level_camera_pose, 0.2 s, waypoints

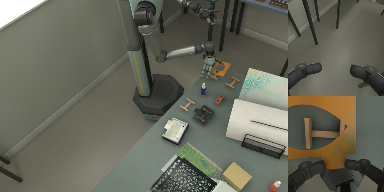R 305 1437 1271, 9 99 -4, -58 2 -81, 28, tips 0 -25 129, 23 91 138, 0 21 130, -23 91 138. L 411 1329 1704, 78 57 -25, -31 1 -95, 43, tips 0 31 129, 23 -102 129, 0 -30 131, -23 -102 129. Base. Camera 2293, -12 80 59, 99 15 0
R576859568509599496442502419028t500500500i500500500m500500500r500500500 L603832676578557475469501405043t500500500i500500500m500500500r500500500 B500500500

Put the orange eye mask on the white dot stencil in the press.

R581850561519598494452504412014t500502499m500498499
